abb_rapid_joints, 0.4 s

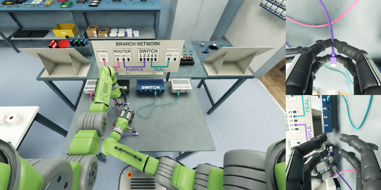R joints -66 0 25 57 72 102 61, 474 85 81, 91 -34 -25, -26 3 -97, 22, tips 18 -19 147, 18 19 147, -18 19 147, -18 -19 147. L joints 1 13 52 29 143 135 -56, 542 146 73, -21 -24 -95, 97 -14 -18, 0, tips 18 3 147, 18 -6 147, -18 -11 146, -18 12 146. Torso joints 792. Base. Head 0 54. Camera 107 3 779, 59 0 -81, 0 -100 0
T_ROB_R: MoveAbsJ [-65.8,-0.2,25.4,57.0,72.4,102.0,61.4], vmax, fine, tool0;
T_ROB_R: g_MoveTo 22.1;
T_ROB_R: Set_thumb [18.2,-18.9,146.7];
T_ROB_R: Set_index [18.4,19.2,147.0];
T_ROB_R: Set_middle [-18.4,18.9,147.0];
T_ROB_R: Set_ring [-18.4,-18.7,146.7];
T_ROB_L: MoveAbsJ [0.7,13.2,52.0,29.2,143.4,135.4,-55.8], vmax, fine, tool0;
T_ROB_L: g_MoveTo 0.0;
T_ROB_L: Set_thumb [18.3,3.1,146.6];
T_ROB_L: Set_index [18.4,-6.2,146.9];
T_ROB_L: Set_middle [-18.4,-11.5,146.3];
T_ROB_L: Set_ring [-18.4,12.3,145.6];
Set_torso [791.6];
Set_base [0.0,0.0,0.0];
Set_head [-0.1,54.0];

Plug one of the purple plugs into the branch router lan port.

T_ROB_R: MoveAbsJ [-56.5,-29.6,42.3,85.4,109.4,84.9,31.7], vmax, fine, tool0;
T_ROB_R: g_MoveTo 22.2;
T_ROB_R: Set_thumb [18.1,-18.5,146.8];
T_ROB_R: Set_index [18.4,18.5,146.9];
T_ROB_R: Set_middle [-18.4,18.2,147.2];
T_ROB_R: Set_ring [-18.4,-18.0,146.9];
T_ROB_L: MoveAbsJ [0.4,7.2,50.6,42.7,141.8,131.6,-23.5], vmax, fine, tool0;
T_ROB_L: g_MoveTo 0.1;
T_ROB_L: Set_thumb [18.4,-25.1,127.5];
T_ROB_L: Set_index [18.4,33.3,117.1];
T_ROB_L: Set_middle [-18.4,27.9,119.9];
T_ROB_L: Set_ring [-18.4,-25.3,121.1];
Set_base [-0.1,-0.1,0.0];
